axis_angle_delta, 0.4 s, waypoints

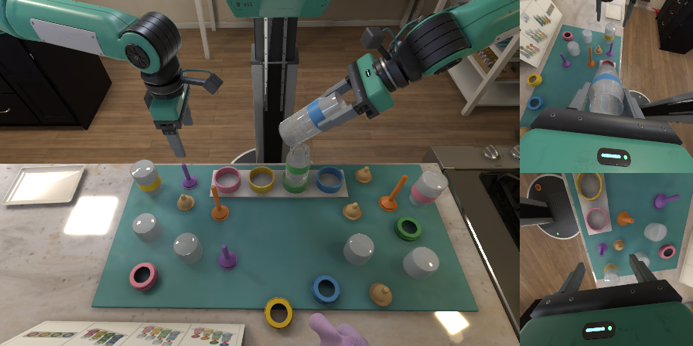R 471 -208 222, 0 1 -100, 100 0 0, 84. L 465 84 279, 0 -74 -67, -100 0 0, 58. Base. Camera 905 -28 668, -60 -3 -80, -1 100 -2

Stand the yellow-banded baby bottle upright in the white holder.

right position: -0.7 -11.8 -7.6; rotation: -0.95 -0.05 -0.31 0.2
left position: -0.7 3.1 0.0; rotation: 1.00 -0.01 0.01 26.3; gripper: 5.0
base: 0.0 0.0 0.0
